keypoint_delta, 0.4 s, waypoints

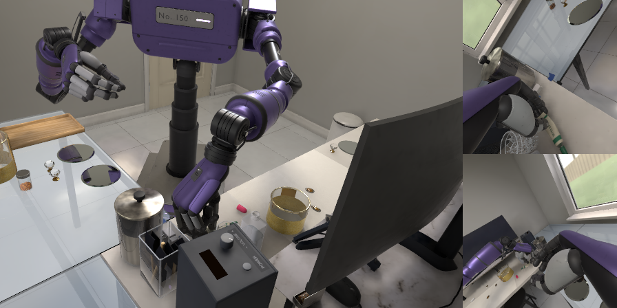R -359 499 1162, 90 42 -12, -12 -2 -99, 23, tips 26 57 218, 41 107 219, 11 106 219, -17 70 115, -37 68 104. L 8 766 783, 34 94 -2, 85 -29 44, 9, tips 26 -64 218, 42 -99 220, 11 -99 220, -17 -70 115, -38 -68 104. Camera 806, 6 53 85, 99 -11 0

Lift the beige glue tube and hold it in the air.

R500500500500500500500500500t500500499i500500500m500500500r500500499l500500499 L500500500492502495508497503t501493498i499506499m500506498r500500501l500500500
